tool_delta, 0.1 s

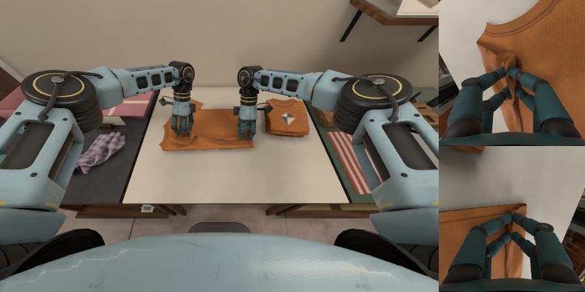R 107 482 356, 2 90 -43, 4 -43 -90, 0, tips 19 -7 131, 19 7 132, -19 5 132, -19 -9 131. L -147 478 375, -9 91 -41, 21 42 88, 0, tips 20 1 130, 19 -15 131, -19 -5 132, -19 10 131. Base. Head 0 57. Camera 513, 0 84 54, 100 0 0

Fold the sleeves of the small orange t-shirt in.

R500496499505500500500t500498497i500496494m500498494r500504495 L500503500495500500500t499507499i500508496m500502495r500494495 B500500500
